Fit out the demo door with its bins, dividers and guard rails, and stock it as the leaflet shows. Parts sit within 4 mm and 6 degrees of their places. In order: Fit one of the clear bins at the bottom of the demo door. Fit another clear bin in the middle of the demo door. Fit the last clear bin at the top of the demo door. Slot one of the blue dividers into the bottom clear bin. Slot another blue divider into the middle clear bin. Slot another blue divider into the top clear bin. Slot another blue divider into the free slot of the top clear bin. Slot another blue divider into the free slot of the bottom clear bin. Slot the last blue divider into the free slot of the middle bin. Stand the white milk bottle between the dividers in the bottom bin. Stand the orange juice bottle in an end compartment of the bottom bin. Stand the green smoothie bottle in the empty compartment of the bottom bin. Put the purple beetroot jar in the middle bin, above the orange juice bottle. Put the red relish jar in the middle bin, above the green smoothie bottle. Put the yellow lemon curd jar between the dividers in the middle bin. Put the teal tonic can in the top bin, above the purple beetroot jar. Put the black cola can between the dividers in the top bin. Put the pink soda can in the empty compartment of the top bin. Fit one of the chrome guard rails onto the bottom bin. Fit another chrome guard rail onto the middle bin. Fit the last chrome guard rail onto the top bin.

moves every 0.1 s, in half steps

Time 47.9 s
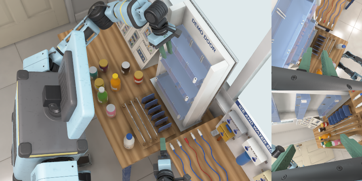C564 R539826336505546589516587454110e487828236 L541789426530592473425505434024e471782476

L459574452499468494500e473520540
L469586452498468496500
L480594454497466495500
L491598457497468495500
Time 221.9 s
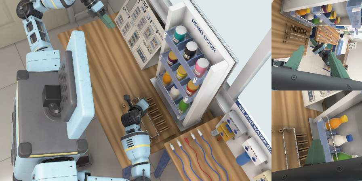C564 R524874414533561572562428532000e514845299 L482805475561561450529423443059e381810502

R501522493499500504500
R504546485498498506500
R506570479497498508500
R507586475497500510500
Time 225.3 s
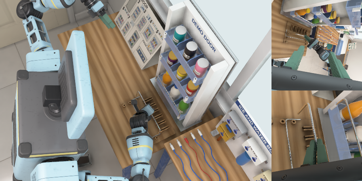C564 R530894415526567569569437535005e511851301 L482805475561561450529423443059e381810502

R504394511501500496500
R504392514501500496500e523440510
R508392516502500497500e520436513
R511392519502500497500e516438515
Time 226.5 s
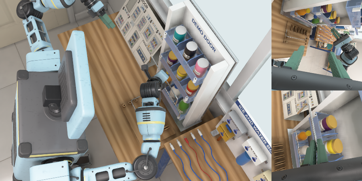C564 R545826430534560573561427531005e518814316 L482805475561561450529423443059e381810502

R558448536502500494500e488466544
R556472532e488478541
R545496523
R533510516
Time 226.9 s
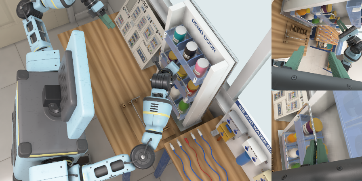C564 R555821435535559573560426531005e515810325 L482805476561561450529424443059e381810502

R517508508
hold
hold
hold
hold
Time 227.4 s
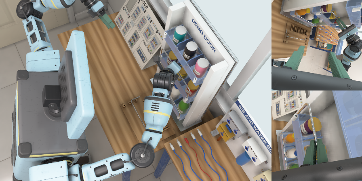C564 R557822436535558573560426531005e515810326 L482805475561561450529423443059e381810502

R500506497501500498500
R498510496
R500516497
R500520500
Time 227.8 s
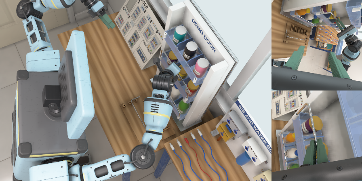C564 R557824436535558574559425530005e516812325 L482805475561561450529423443059e381810502

R500514500
hold
hold
hold
hold
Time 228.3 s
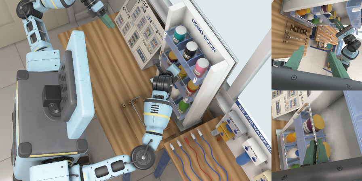C564 R557826436535558574559425530005e516813325 L482805476561561450529423443059e381810502

R502514501
R503528500501500498500
R503524500
R503508500500500500512
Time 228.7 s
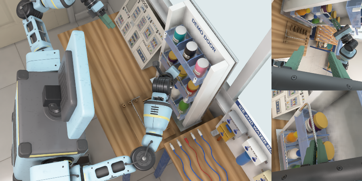C564 R557830436535557574559425530005e516816324 L482805475561561450529423443059e381810502

hold
hold
hold
hold
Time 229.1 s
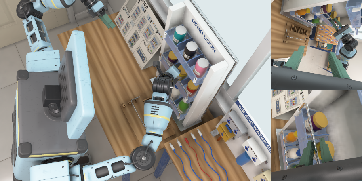C564 R557830436535557574559425530017e516816325 L482805475561561450529423443059e381810502

hold
hold
R492486481 L508518486504508501485
R485472460 L519536469510516500500
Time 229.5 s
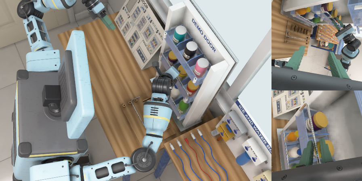C564 R556828433536557574559425530017e516815323 L483808474559562449527425440050e382810502

R483460438504496498500 L529552454516524502500
R477458423508490496500e515494410 L534564448520528503500
R480462410511488496500e511500396 L535570443520530503500
R483466402511488496500 L532572444520530503500
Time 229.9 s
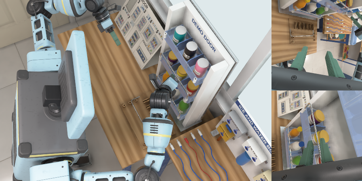C564 R551820415532551579555421529017e519814304 L490822462546571447514435425044e392811506

R487472400511486496500 L532572446522530502500
R489474397511486496500 L533572445522532502500
R491478396512486497500 L533572445519532502500
R491480396512488497500 L532574446519530502500
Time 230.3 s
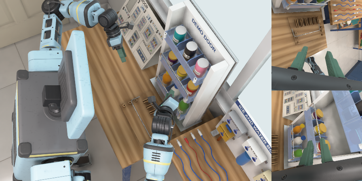C564 R549815396527544585550418527017e516819281 L496836451534579448497446416044e409814509

R492482397511488496500 L529576447522530502500
R494482395511488496500e460518405 L528574448522530502500
R494484395511490499500e454518410 L530574450520530501500e586526489
R494484395512490497500e451522417 L530576450520530501500e585524483
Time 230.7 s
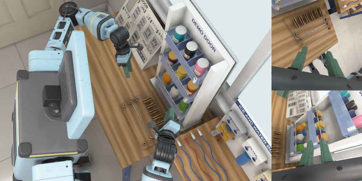C564 R546811373521537591545414524017e508823260 L503853439521587455477459412044e428821507

R494484395512490497500e446522424 L528574448520530501500
R495488397511492499500e445520431 L528576448520532501480
R497488413508494499500 L530576450520532501500
R498496435 L528580448520530501500
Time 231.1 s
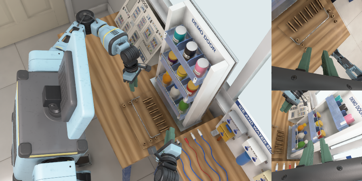C564 R544808349516529594542411520017e496827245 L510873426509593466453474416024e448827501

R499494466503498500500 L527576450520530501500
R500498490 L526578451518532499500
R503502500500500500500 L526580451518532499500
R502500501 L528580451520530498500
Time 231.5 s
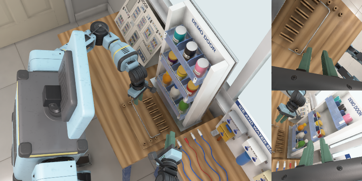C564 R544807347516528595542411519017e494828242 L515888417503597476436484425024e464835489

L527578450521530499500
L527580450520532501500e559524429
L527580450518532499500e553522427
L526578454518530499500e546526426
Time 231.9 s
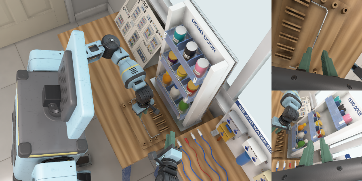C564 R544807347516528595542411519017e494828242 L521906405500600491419494442024e477841473

L520568462516526500500e537526435
L515550471511518499500e524518450
L508528483507510498500
hold
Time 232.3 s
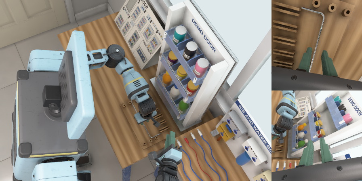C564 R545807347516528595542411519017e494828242 L524917399499600500411499454024e483846462

hold
hold
L499516502
L499532502500502500500
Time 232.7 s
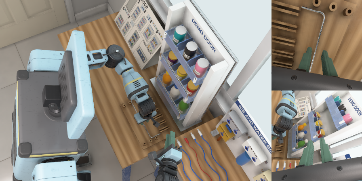C564 R544807347516528595542411519017e494828242 L524920399499600500411500454024e482846462

L499540502
L499540502500502500500
L499540502
L500534500
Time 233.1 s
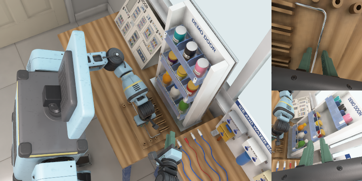C564 R544807347516528595542411519017e494828242 L523928399499600500410499456024e481851460

L500522500
hold
hold
L500502500500500500475
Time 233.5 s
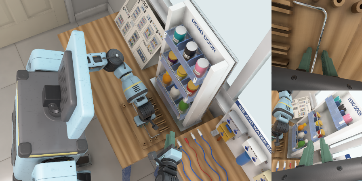C564 R544807347516528595542411519017e494828242 L523930399499600500410499456023e481852459

hold
hold
hold
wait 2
L500482500
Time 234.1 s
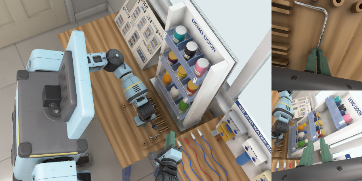C564 R544807347516528595542411519017e494828242 L523930399499600500410499456005e481852459

L501460498498498499500
L502444497492492497500
L501438496489486494500e494474531
L502432494483480489500e487474538
